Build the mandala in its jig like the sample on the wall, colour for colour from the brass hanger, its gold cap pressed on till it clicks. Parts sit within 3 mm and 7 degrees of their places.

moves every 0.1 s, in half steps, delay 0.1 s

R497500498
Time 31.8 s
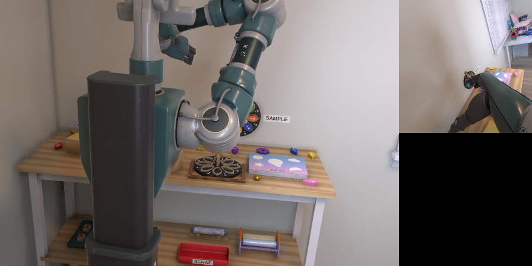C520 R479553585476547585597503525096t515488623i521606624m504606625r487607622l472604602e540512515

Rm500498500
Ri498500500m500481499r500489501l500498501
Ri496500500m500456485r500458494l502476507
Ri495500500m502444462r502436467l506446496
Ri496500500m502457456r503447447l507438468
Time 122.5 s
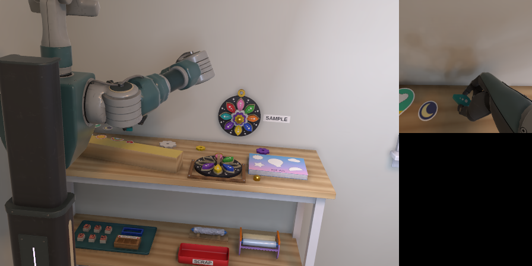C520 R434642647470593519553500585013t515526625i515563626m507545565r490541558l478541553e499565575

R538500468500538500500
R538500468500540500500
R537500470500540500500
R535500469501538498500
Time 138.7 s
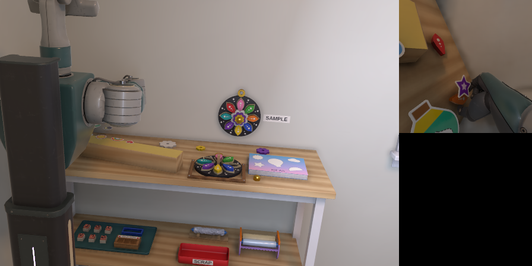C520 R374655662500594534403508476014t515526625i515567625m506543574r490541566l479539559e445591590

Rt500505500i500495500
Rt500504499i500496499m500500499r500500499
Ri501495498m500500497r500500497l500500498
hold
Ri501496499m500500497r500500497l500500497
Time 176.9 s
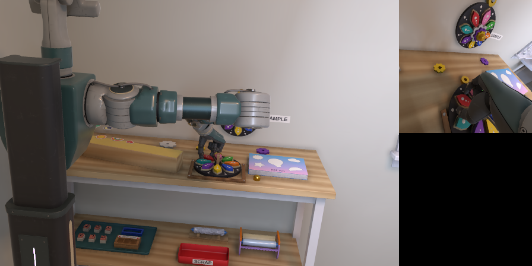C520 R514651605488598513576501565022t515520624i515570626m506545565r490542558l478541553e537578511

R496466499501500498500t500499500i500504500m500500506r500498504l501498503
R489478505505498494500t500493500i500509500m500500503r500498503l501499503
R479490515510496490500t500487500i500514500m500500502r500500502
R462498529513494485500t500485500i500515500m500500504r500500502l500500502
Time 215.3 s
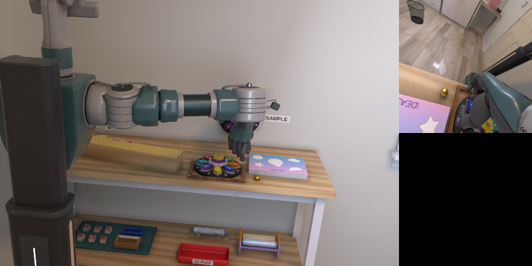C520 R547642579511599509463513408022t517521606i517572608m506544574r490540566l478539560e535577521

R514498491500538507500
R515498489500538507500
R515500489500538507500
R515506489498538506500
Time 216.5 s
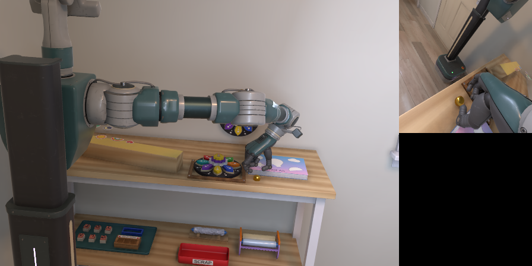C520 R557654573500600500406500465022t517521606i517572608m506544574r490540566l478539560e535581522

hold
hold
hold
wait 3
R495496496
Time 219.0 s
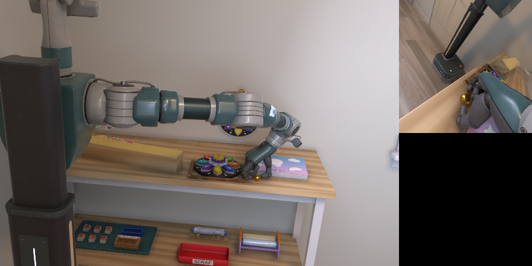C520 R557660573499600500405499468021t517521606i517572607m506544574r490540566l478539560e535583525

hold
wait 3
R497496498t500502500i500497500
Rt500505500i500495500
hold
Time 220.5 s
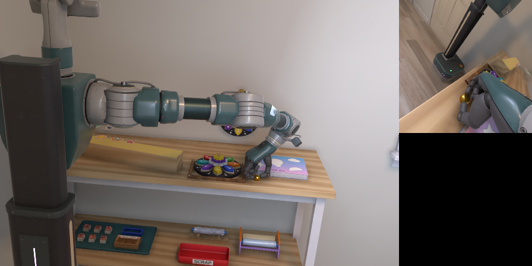C520 R557660573500600500405500468011t517527606i518563608m506544574r490540566l478539560e535583524

Rt500504498i501494498m500500497
Rm500500497r500500497l501501497
Rm500500497
Rm500500497r500500497l500500498
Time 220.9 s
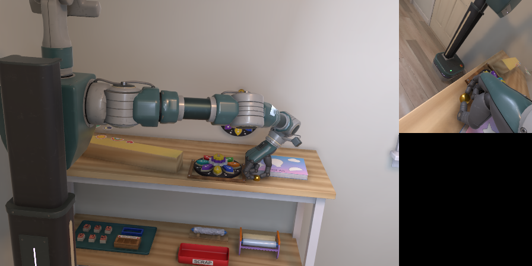C520 R557660573500600500405500468010t518529606i518564608m506544570r490540562l479540556e535583524

Rm500500497r500500497l500500498
R497488498
R497474498m500500497r500501497l500501498
R496456499501502498500
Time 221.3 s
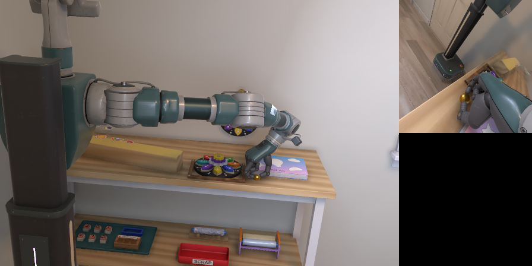C520 R557658573500600500405500468010t518529607i518564608m506544567r490540559l479540554e535583524

R492444501502506497500m500500497l500501498
R477440508509514491500m500501498r499501498
R459442515515522486500
R437456529516528484500
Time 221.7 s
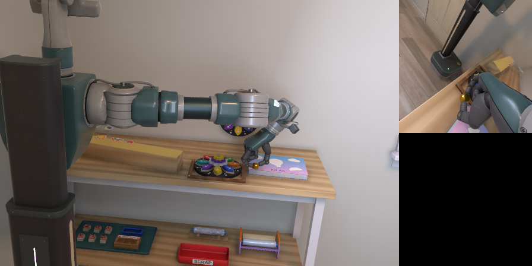C520 R554647575504600505403505475010t518529607i518564608m506544564r490542557l478541552e536580516

R421472542514530488500
R412488550510530497500
R411496552504530505500
R419506548495532514500
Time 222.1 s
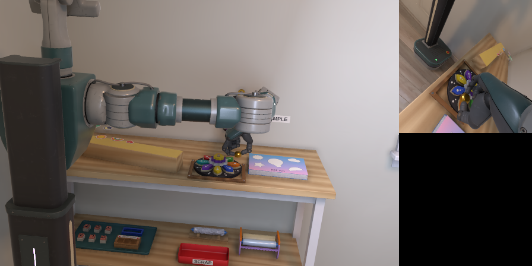C520 R538642584513599511401513498010t518529607i518564608m506545563r490542556l478541551e537579506

R431510541492530519500
R452512529489524519500
R471510516489518515500
R485506507494510508500
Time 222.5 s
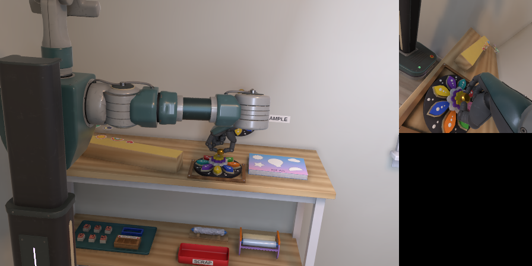C520 R525644592502600502401502517010t518529607i518564608m506545563r490542556l478541551e537579512

hold
hold
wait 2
R497500498
R498506496502502501500
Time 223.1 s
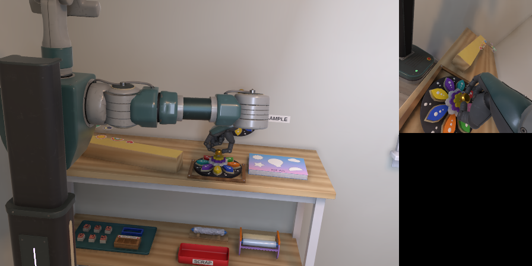C520 R524645593500600500402500520010t518529607i518564608m506545563r490542556l478541551e536579513

R498508496
R498508496
R497506498
R498506499
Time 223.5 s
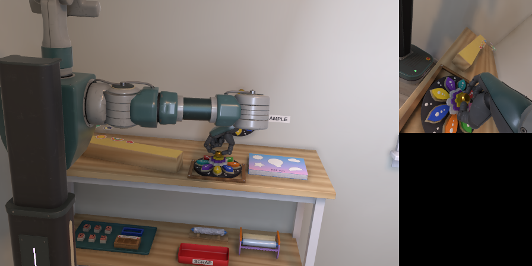C520 R524646593499600501402499521010t518529607i518564608m506545563r490542556l478541551e537580513

R498506499
R498498499
hold
hold
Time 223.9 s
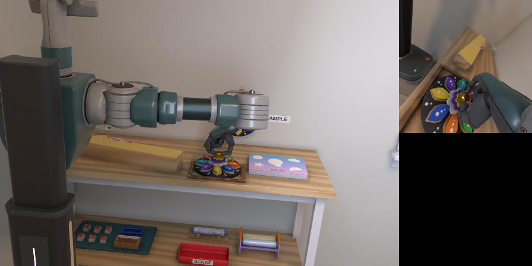C520 R524647593499600501402499521010t518529606i518564608m506545563r490542556l478541551e537580513

hold
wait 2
R497498498
R497496498
R497498498500500497500
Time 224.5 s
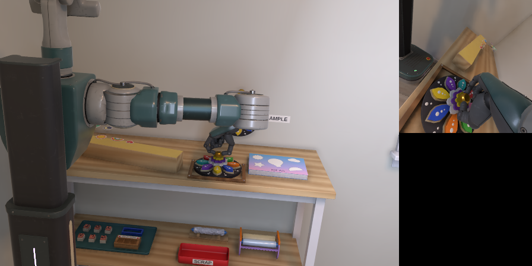C520 R524647593499600501402499520010t518529606i518564608m506545563r490542556l478541551e536580513

R497502498
R497506498
R497506498
R498498499
hold
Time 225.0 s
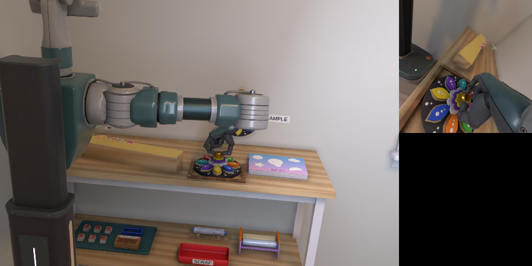C520 R524647593500600501402500520010t518529606i518564608m506545563r490542556l478541551e537580513

hold
hold
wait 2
R498498496
R498496496500500503500
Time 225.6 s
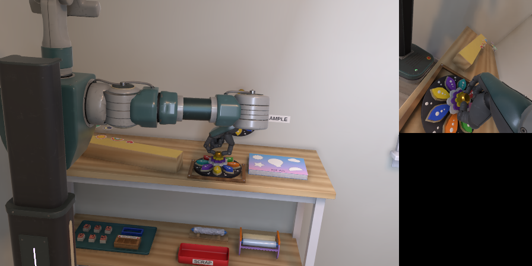C520 R524647593500600501402500520010t518529606i518564608m506545563r490542556l478541551e536580513

hold
R497502498
R497506498
R497508498
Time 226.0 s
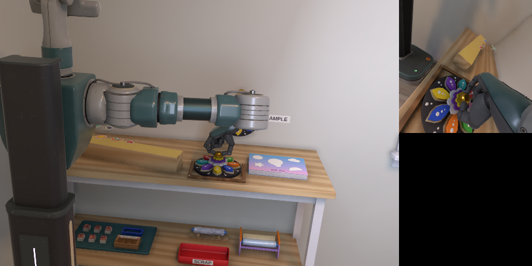C520 R524647592499600501402499520010t518529606i518564608m506545563r490542556l478541551e537580513

R497498498
hold
hold
hold
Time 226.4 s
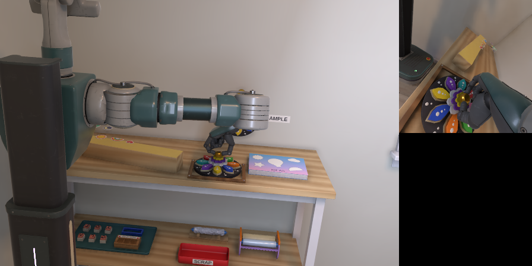C520 R524647592499600501402499520010t518529606i518564608m506545563r490542556l478541551e537580513

hold
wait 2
R498496499
R498496499500500497500
R498500499
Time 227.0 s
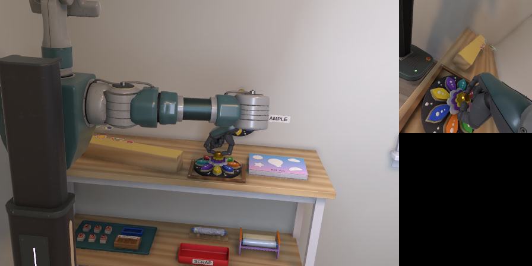C520 R524647592499600501402499520010t518529606i518564608m506545563r490542556l478541551e537580513

R498502499
R498504499
R498506499
R498498499
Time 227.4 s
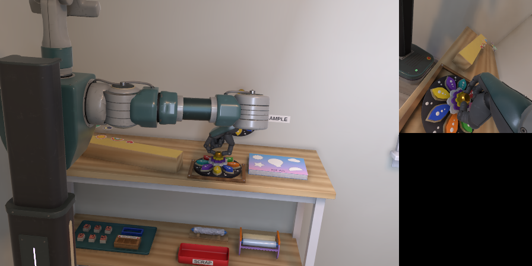C520 R524647593500600501402500520010t518529606i518564608m506545563r490542556l478541551e537580513

hold
hold
hold
hold
hold
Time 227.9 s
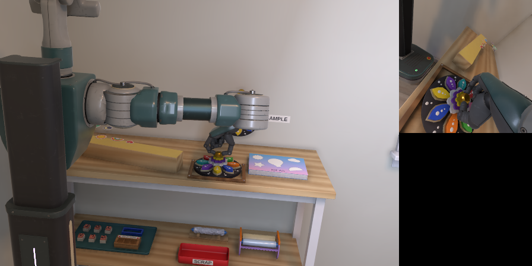C520 R524647593500600501402500520010t518529606i518564608m506545563r490542556l478541551e536580513

Rt499503499i501494498m500500499r500501500
Rt499501499i500497499
R497500498t500499500i500501500m500500501r500499500
Rm500500501r500499500
Rt500498500i500502500
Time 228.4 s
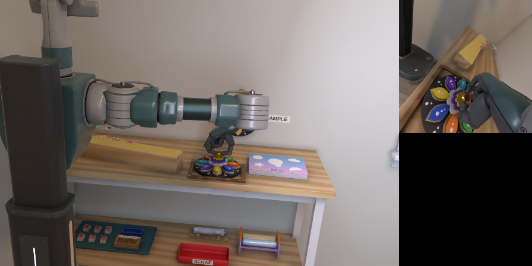C520 R524647593500600501402500520011t517528606i518565608m506545563r490542556l478541551e536580513

Rt500497500i500502500
Rt500495500i500504500
Rt499496500i499505500m500499504r500499504l500499501
Ri499504499m500499507l500498505
Rm500499507r500499507l500499504
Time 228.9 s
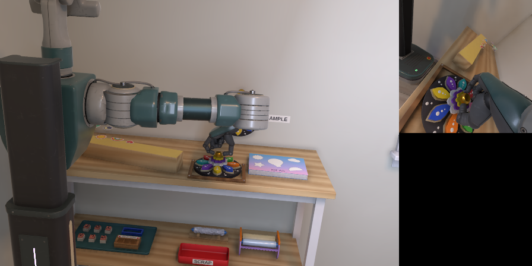C520 R524647593500600501402500520018t517523606i518569608m506544564r490541557l478541552e536580513

Rm500500506r500500505
Rm500500504r500500504l501500502
Rt500501500m500500503
Rr500500502l500500502
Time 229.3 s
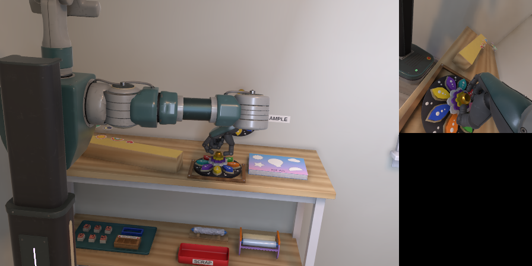C520 R524647593500600501402500520019t517523606i517571607m506543573r490540564l478540556e536580513

Rl500500502
hold
R498486499
R498468499l500500501
R500460497499500509500
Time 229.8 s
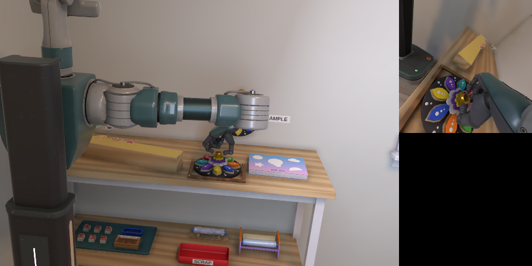C520 R524645593500600501402500520019t517523606i517571607m506543574r490540566l478540558e537580513

R504464498498500523500
R507470500498500530500
R506478499498500530500
R504486498498500530500
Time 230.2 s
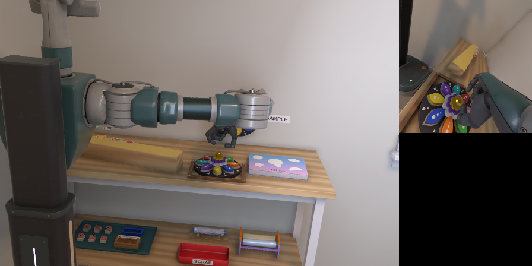C520 R525638593483599499403484521018t517524606i517571607m506543574r490540566l478540559e536579514

R506494499498500530500
R503500500499500522500
hold
R497498498
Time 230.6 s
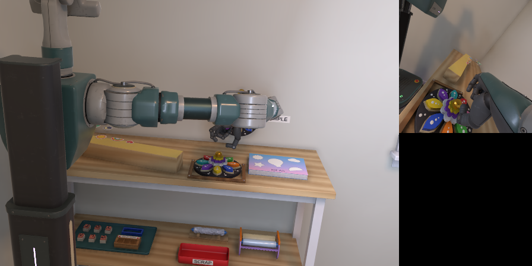C520 R525637593466594498408467521018t517524606i517571607m506543574r490540566l478540559e536581519

hold
hold
Rt507503502i500504503m500500503
Rt530518502i500521510m499503521r500497508l500500502
Rt546537494i501548505m497538549r498515541l499502522
